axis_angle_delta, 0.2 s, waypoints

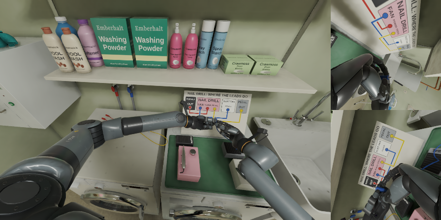R 613 -93 237, 38 92 1, 78 -32 -55, 15, tips 17 24 124, 25 68 125, 6 44 75, -13 40 67. L 622 -86 249, 4 -95 29, -54 23 81, 0, tips 15 -34 106, 25 -55 110, 6 -45 64, -14 -43 56. Base. Camera 130 27 703, 71 23 -66, 31 -95 0

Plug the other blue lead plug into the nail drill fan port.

right position: 0.0 0.1 0.0; rotation: 0.67 -0.01 0.75 0.1; gripper: 1.4; thumb: 0.2 0.2 0.0; index: 0.0 -0.1 0.0; middle: 0.0 0.0 -0.1; ring: 0.0 0.0 -0.1
left position: 0.0 -0.2 0.1; rotation: -0.35 -0.08 -0.93 0.2; thumb: 0.2 -0.5 -0.2; index: -0.1 0.7 -0.4; middle: 0.0 0.0 0.0; ring: 0.0 0.0 0.0
base: 0.0 0.0 0.0
